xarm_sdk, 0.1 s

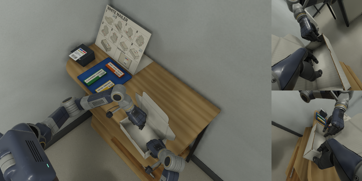R 497 -121 893, 3 15 -99, 26 95 16, 0, tips 15 40 122, 16 59 124, 7 45 63, -10 43 56, -22 42 51. L 541 24 923, 14 3 -99, -9 100 2, 13, tips 15 -27 124, 15 -66 125, 6 -43 74, -10 -41 66, -21 -39 60. Base. Camera 138 -393 2019, 41 43 -80, 73 -68 0
right.set_servo_cartesian([496.9, -121.3, 892.8, 170.9, -0.5, 164.8])
right.set_gripper_position(0)
right.move_thumb(15.4, 40.3, 122.2)
right.move_index(15.9, 58.6, 123.9)
right.move_middle(6.9, 45.1, 62.7)
right.move_ring(-9.9, 42.7, 55.9)
right.move_little(-22.0, 42.0, 50.7)
left.set_servo_cartesian([541.0, 24.4, 922.7, 178.7, 7.9, -175.2])
left.set_gripper_position(115)
left.move_thumb(15.3, -26.8, 124.2)
left.move_index(15.3, -66.4, 125.0)
left.move_middle(6.2, -43.0, 73.6)
left.move_ring(-9.8, -40.6, 66.3)
left.move_little(-21.4, -39.1, 59.9)
base.move(0.0, 0.0, 0.0)

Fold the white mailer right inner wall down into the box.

right.set_servo_cartesian([497.0, -121.4, 891.6, 171.3, -0.4, 164.8])
right.move_thumb(18.4, 60.3, 113.2)
right.move_index(19.9, 38.1, 114.4)
right.move_middle(6.8, 45.2, 62.3)
right.move_ring(-10.0, 42.9, 55.7)
right.move_little(-21.8, 42.0, 50.2)
left.set_servo_cartesian([540.8, 24.9, 924.4, 178.7, 7.8, -175.2])
left.set_gripper_position(114)
left.move_thumb(15.2, -26.9, 124.2)
left.move_index(15.2, -66.6, 124.7)
left.move_middle(5.7, -43.1, 73.9)
left.move_ring(-9.8, -40.7, 66.5)
left.move_little(-21.2, -39.1, 60.0)
